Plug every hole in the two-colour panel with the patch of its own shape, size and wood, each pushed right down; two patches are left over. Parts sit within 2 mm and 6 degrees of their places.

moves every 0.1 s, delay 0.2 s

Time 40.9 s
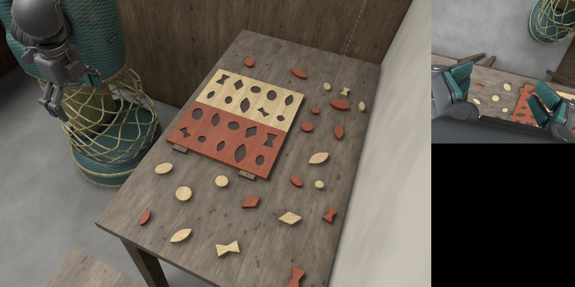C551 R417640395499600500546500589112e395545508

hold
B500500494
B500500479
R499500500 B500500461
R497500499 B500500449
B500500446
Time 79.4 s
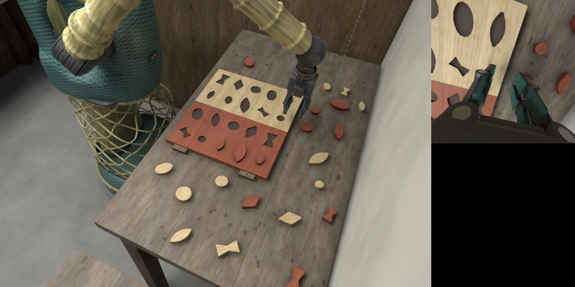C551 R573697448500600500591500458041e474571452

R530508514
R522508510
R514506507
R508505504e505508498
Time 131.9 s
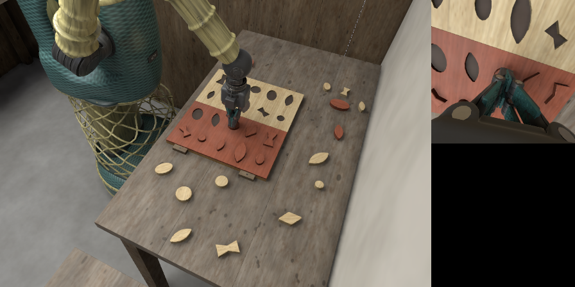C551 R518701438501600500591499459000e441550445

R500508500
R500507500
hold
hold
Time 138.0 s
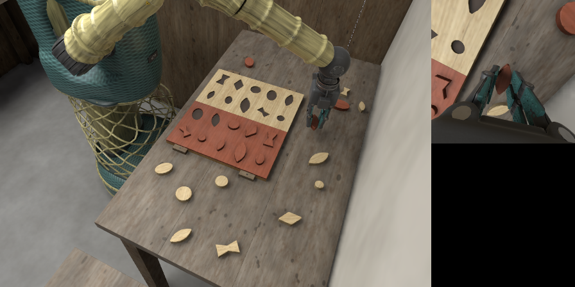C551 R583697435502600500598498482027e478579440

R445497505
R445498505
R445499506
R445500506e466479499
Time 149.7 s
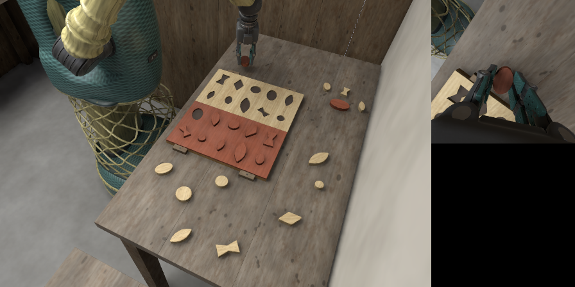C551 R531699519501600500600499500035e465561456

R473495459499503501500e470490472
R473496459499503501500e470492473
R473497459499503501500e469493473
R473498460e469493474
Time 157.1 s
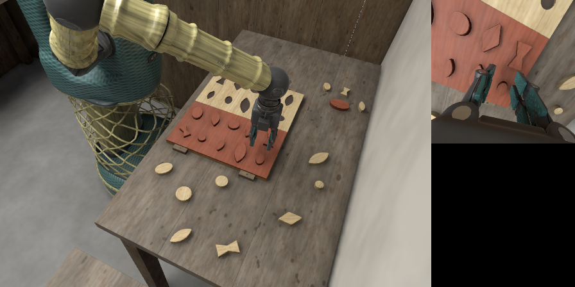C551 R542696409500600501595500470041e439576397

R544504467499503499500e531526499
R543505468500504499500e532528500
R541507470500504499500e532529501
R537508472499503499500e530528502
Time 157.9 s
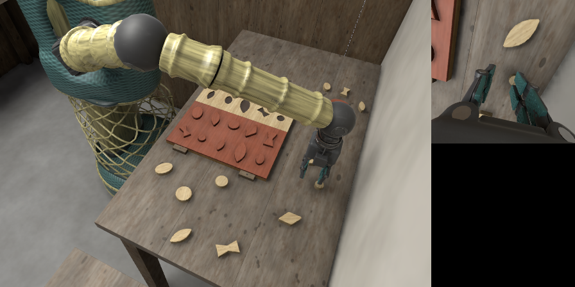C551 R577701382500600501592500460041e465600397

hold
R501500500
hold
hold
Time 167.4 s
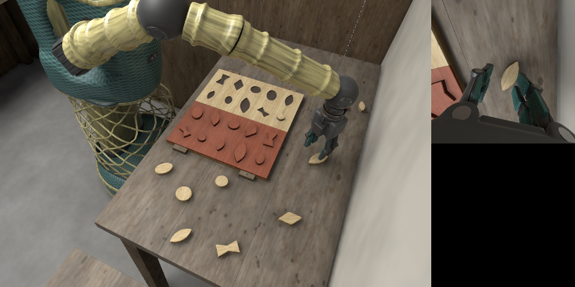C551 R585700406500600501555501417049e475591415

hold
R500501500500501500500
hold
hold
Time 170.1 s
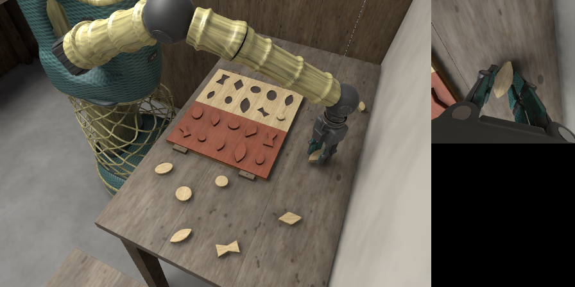C551 R585703405501600500550500413033e476593416

R465487536500486501500e474472502
R463490538500486501500e475473503
R463493538500486501500e476476503
R462495539501485501500e477478503
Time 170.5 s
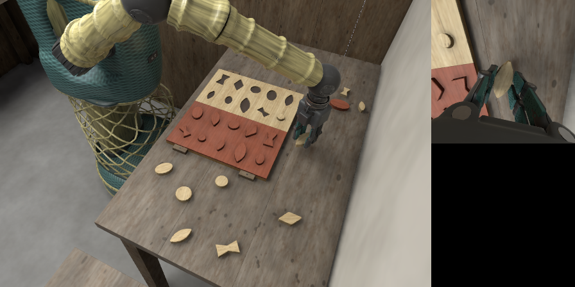C551 R572697418501600500565499424033e466581416

R462497539501485501500e479481504
R463499540500486501500e480483504
R462501540500486501500e482485504
R463503538501486501500e484486504
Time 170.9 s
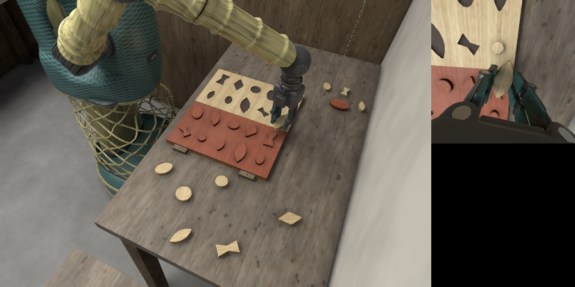C551 R556694434501600500581499441033e455570418

R465505536501486501500e487489504
R468507533500486501500e490492504
R474507527500486500500e494495502
R480508521501487501500e497499499
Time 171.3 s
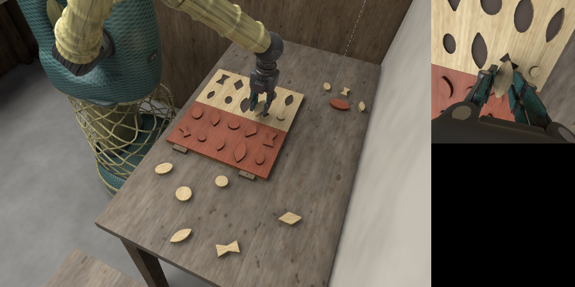C551 R539696451501600500591499459033e448564421

R488507514501490501500e500501498
R493505508500494500500e501502498
R497502503500497500500e501501498
hold
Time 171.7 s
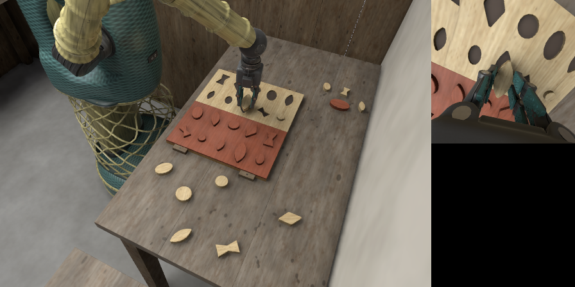C551 R530699460500600500597500477033e447563422

hold
hold
hold
R501502504
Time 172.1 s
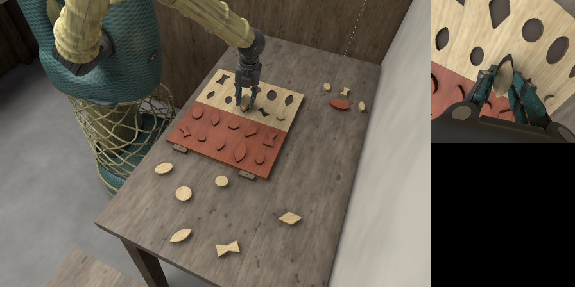C551 R529699461500600500598500480033e447563421

R501504506
R501505506
R501506505
R501507502
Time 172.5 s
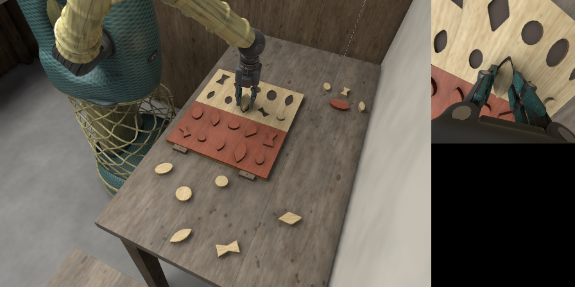C551 R529701463500600500598500480033e448563423

R501507500
R500506500500499500500
R499504500500498500500
R500504500500501500500
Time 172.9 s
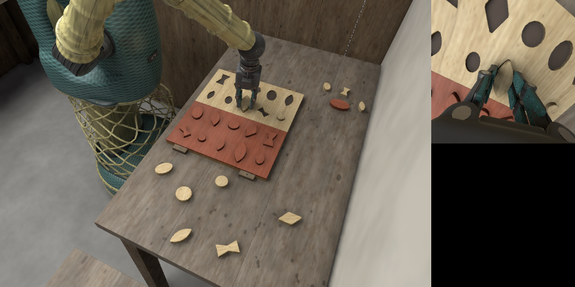C551 R530704463500600500598500480033e450564424

R501504501500504500500
R501502500500502500500
R500500500500499500512
hold
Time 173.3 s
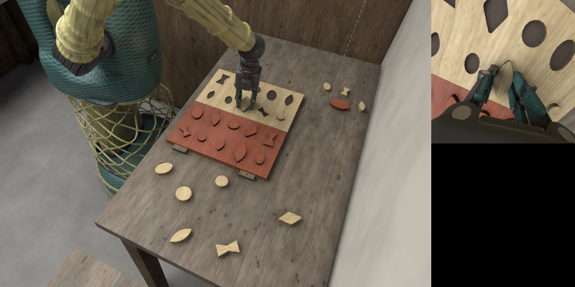C551 R530705464500600500598500478034e451564425

Re500502497
hold
R500499500
R500493500500499500500
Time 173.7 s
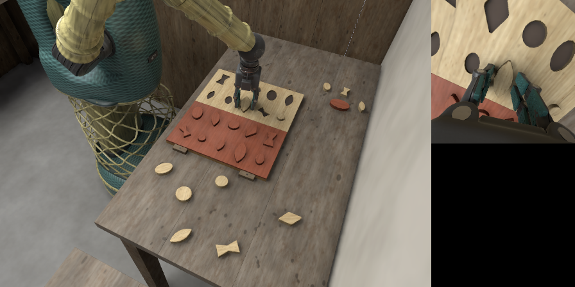C551 R530705464500600500598500479046e451564424

R500487500
R500489500
hold
hold
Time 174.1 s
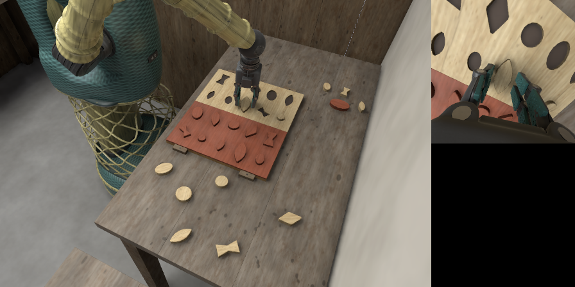C551 R530701463500600500598500480046e449563423

R500501501500500500460
R499500501500500499460
R500500500500500500460
R500500500500500500477
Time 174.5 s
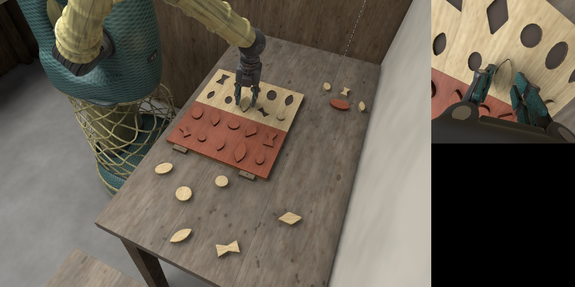C551 R530701464500600500598500480034e449563423

R500500500
hold
R500500500
R500504500
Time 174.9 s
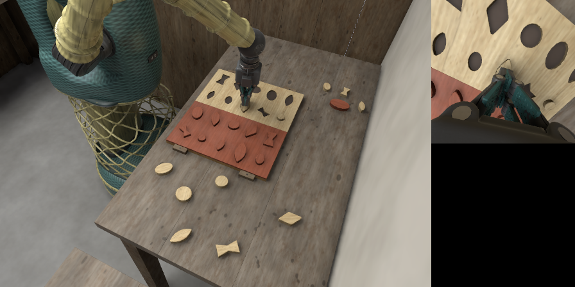C551 R530701464501600500598499480000e449563423

R500507500
R500508500
R500507500
hold
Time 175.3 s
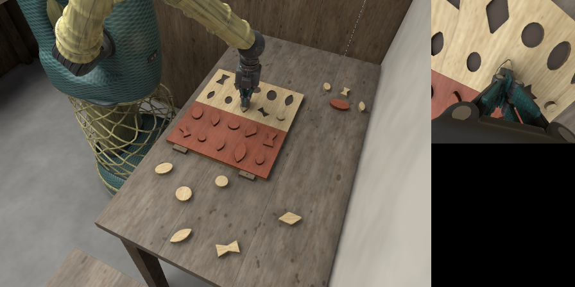C551 R530703464501600500598500480000e450563424

hold
R500498501e499501497
R502493501500500500535e496500497
R510489503
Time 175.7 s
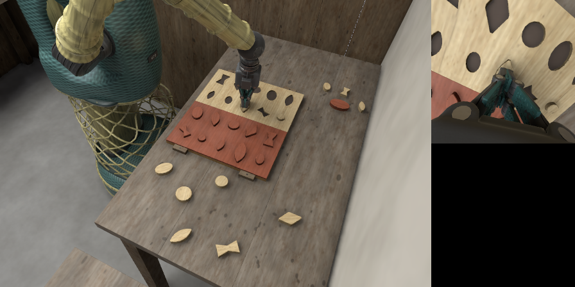C551 R530703464500600500598500480000e450563424

R520488507
R532490511
R539492513e524511509
R544493515e528514510
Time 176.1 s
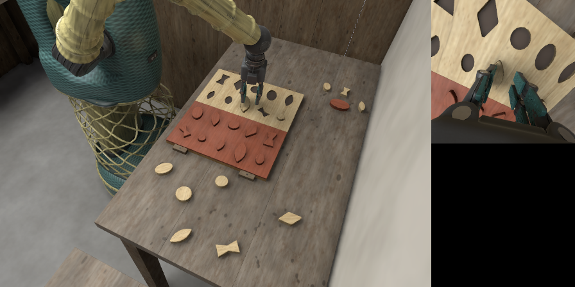C551 R536699466500600500598500480041e451564425

R547495516e530516514
R547497516e531518515
R547498516e531519516
R547499515500501499500e531520518
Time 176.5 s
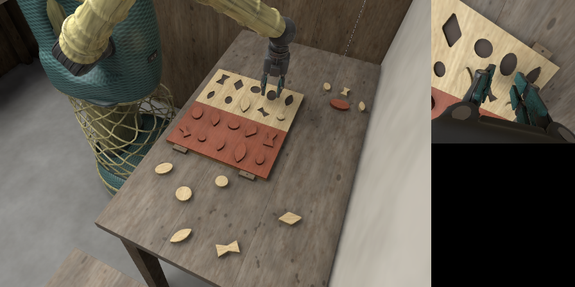C551 R556696472500600500598500480041e463570430

R547500515e531522518
R547501516e531524519
R547503516e531526520
R547505515e531529521
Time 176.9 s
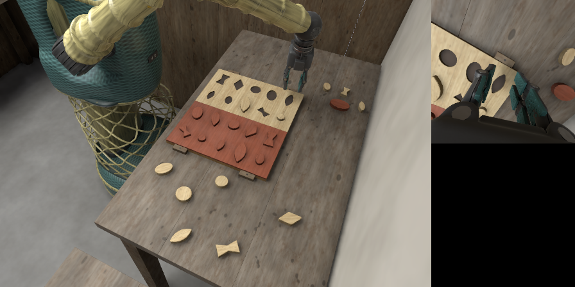C551 R577696479500600500598500479041e477579437

R546506515500501499500e530530522
R544507515e529532523
R541508513e526532522
R533509510e521528518
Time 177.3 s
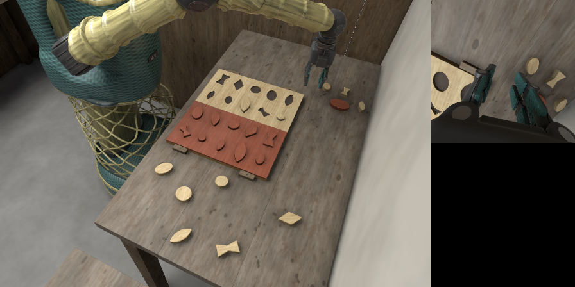C551 R597698486500600500598500479041e491592447

R524509508
R515507505
R508505503
R504502500
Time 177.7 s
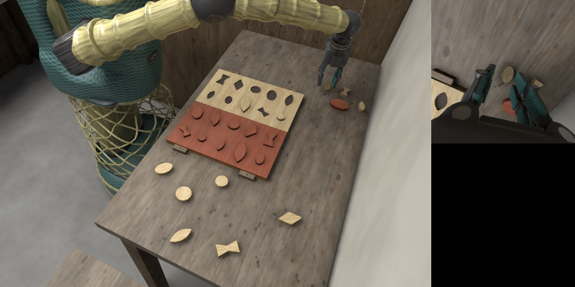C551 R610702491500600500598500478041e501605455

hold
hold
hold
hold
R500504500500498500500
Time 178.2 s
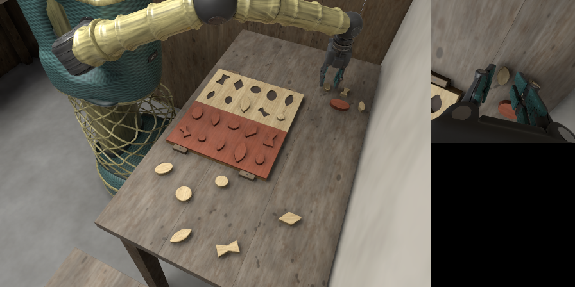C551 R612703491501600500598499478041e502607457

R500508500500496500500
R500511500500496500500
R500510500
R500507500500499500500
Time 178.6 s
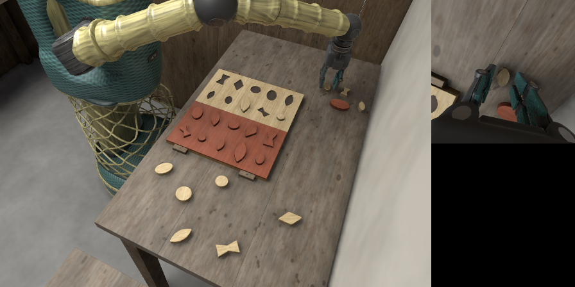C551 R612705491501600500598499482041e502608457

R500504500
hold
hold
R500500500500500500460
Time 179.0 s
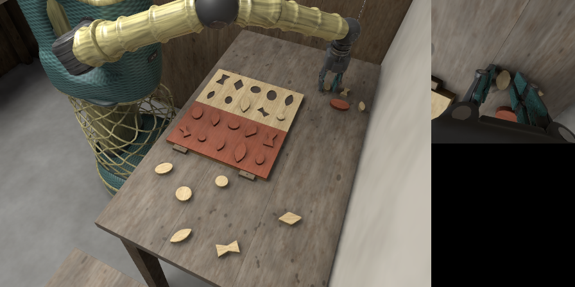C551 R612708491500600500599500484041e503610456

hold
hold
hold
hold
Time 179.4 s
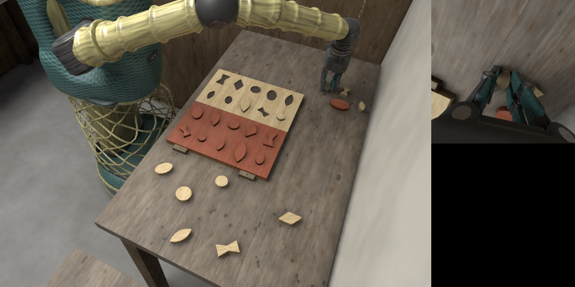C551 R612708491500600500599500484025e503610456

hold
R500501501
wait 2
R500502500
hold
R500500500
R500493500
R498485500
R490482498e491485493
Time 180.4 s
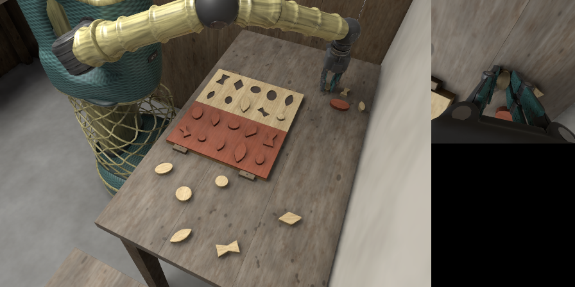C551 R612708491500600500599500484025e503610457

R479484496500501500500e486477487
R468485492e479469482
R459485490500501500500e473463480
R454487490500502501500e470463479
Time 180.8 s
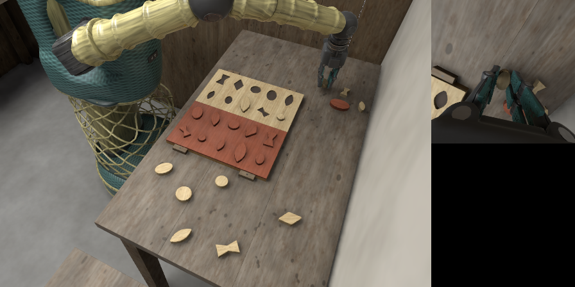C551 R606701490501600500599499483025e499603454

R451490489500502501500e469465479
R450493489e468467480
R449494489500502501500e468470482
R449495488
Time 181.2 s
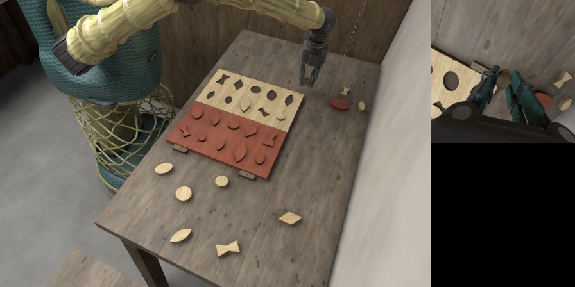C551 R585696485502600500598498481025e486587445

R449497488500501501500
R449498488500502501500e468477485
R450499489
R450500489500501501500
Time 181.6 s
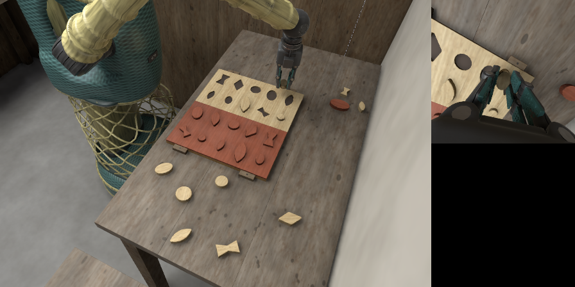C551 R563695479502600500598498479025e471573438

R450501489500502501500e468482488
R450502488
R450504488501502501500
R452505489e472487491
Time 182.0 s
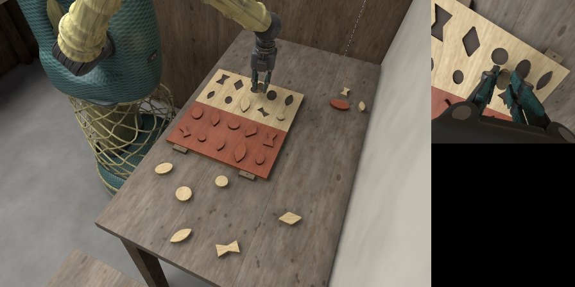C551 R540695474502600500597498476025e457564432

R457506491500501501500e476489493
R466507492499502501500e482492496
R474507494e487495497
R483506496500501501500e492497499
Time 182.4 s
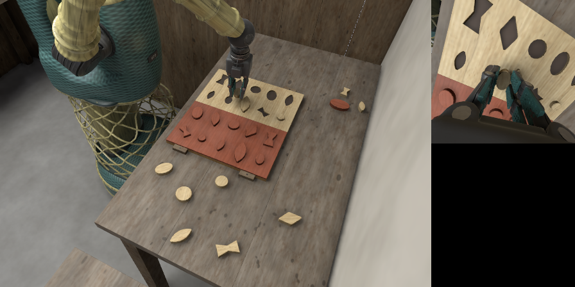C551 R520697470501600500597499474025e443557428

R490504498e497498500
R496502499e499499500
hold
hold
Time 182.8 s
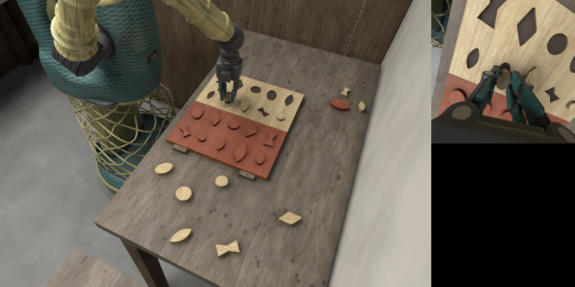C551 R514699468501600500596500473025e439556427

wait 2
R501502503
R501504506
R502505506500501500500
R501506505
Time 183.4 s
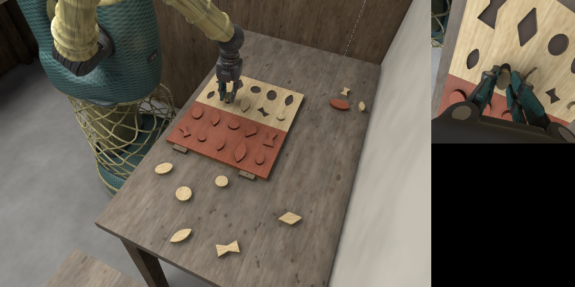C551 R514700469500600500596500473025e440556428

R500507502
R500507501
R500506500500497500500e505504497
R500505500500496500500e504504495
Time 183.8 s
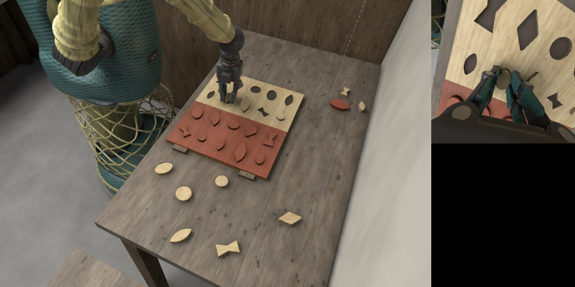C551 R514703470500600500596500472025e443556430

R500505500500502500500e504501502
R500505501500507500500e504499508
R500504501500504500500e503500505
R500500501499498500512e500501499
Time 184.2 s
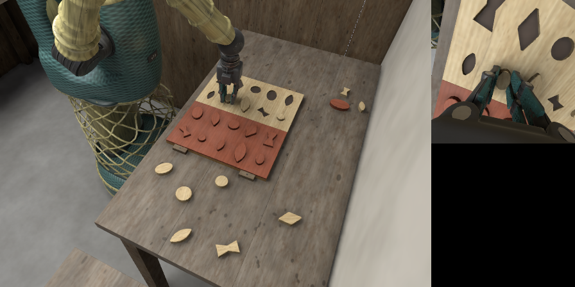C551 R514704470501600501596500471025e444557430

R500500500500497500500e499501497
Re499501498
hold
R500498501
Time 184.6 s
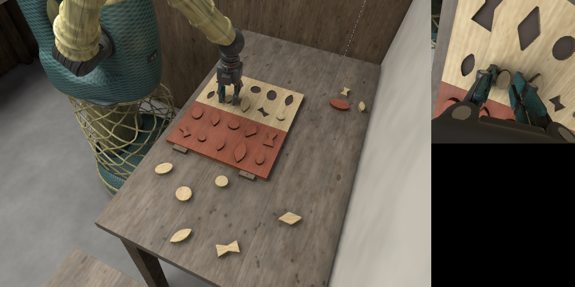C551 R514705470500600500596500472037e445557431

R500492501
R500486501
R500489500500499500500
hold
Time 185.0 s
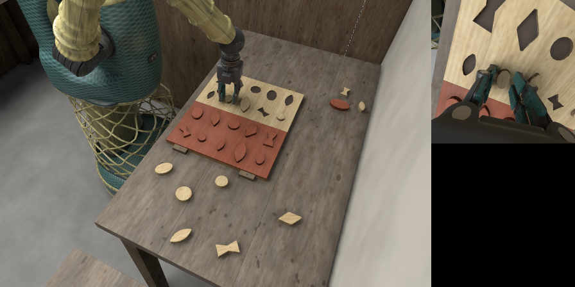C551 R514703470500600500596500472037e443557430

hold
R500500501500500500463
hold
hold
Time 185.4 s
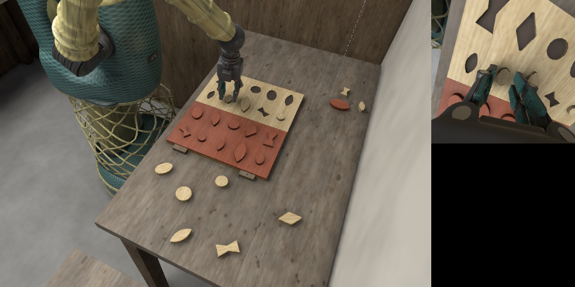C551 R515701470500600500596500473037e441556430

hold
R500501500
R500504500
R500507500
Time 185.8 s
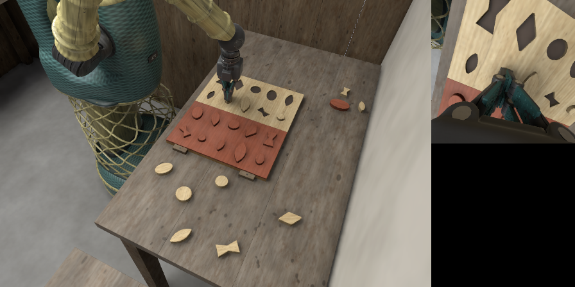C551 R514701471500600500596500473000e441556430

R500508500
R500507501e506503500
Re504502499
hold
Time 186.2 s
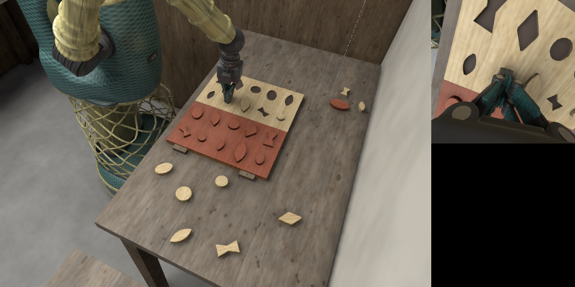C551 R514703470500600500596500473000e443556431

hold
R500498501
R499493499500500500537
R497490489500502500500
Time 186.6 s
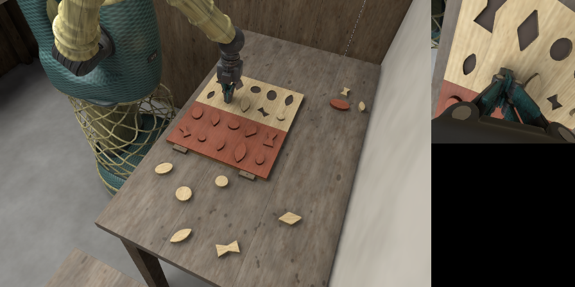C551 R514703470500600500596500473000e444556430

R494490478500504500500e482498485
R491492466500506500500e477499479
R488493458500507500500e472499477
R487493454500507500500e470500477
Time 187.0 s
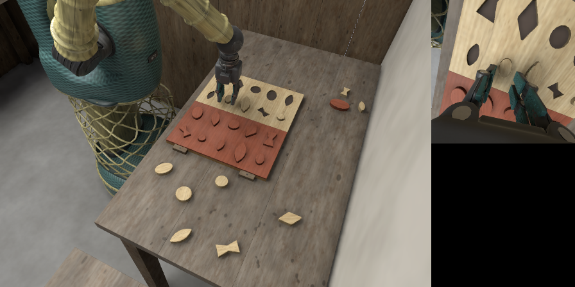C551 R513699464500600500595500469043e438555427

R486494452500507500500e470501478
R486496451499508500500e471502478
R486497451499508500500e473504479
R487497450499507501500e473505481
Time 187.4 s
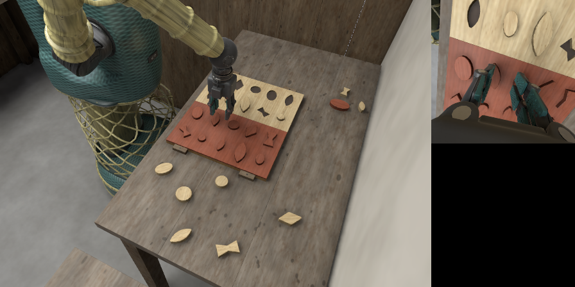C551 R507697443501600501591500458043e425556416

R487497449499507501500e474505483
R486498450499508500500e475505483
R486499450499508500500e476506484
R486499450499508500500e477507485
